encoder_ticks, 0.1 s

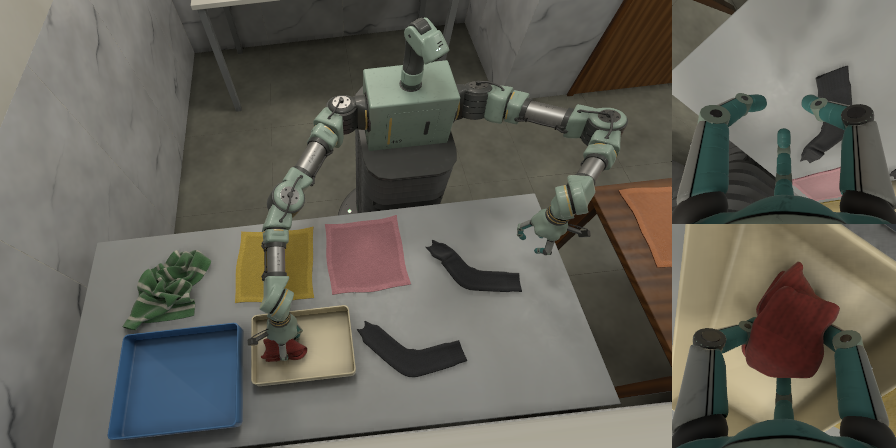R joints 95 36 -119 37 -91 72 -21, 697 -466 825, 28 -8 -96, -96 0 -28, 41, tips 0 -34 148, 23 14 148, -21 12 147. L joints 109 55 -103 101 -115 110 9, 484 323 927, -1 1 -100, 100 0 -1, 47, tips 0 32 147, 27 -16 147, -27 -16 146. Torso joints 263. Base. Camera 956 -269 2029, -48 0 -88, 9 99 -5
3128,2454,694,2465,1018,2869,1813,41,0,-34,148,23,14,148,-21,12,147,3292,2670,871,3198,745,3305,2152,47,0,32,147,27,-16,147,-27,-16,146,263,0,0,2048

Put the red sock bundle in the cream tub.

3126,2452,695,2460,1019,2870,1809,107,0,-62,146,54,31,146,-56,33,145,3291,2669,871,3197,745,3305,2151,47,0,32,147,27,-16,147,-27,-16,147,263,0,0,2048
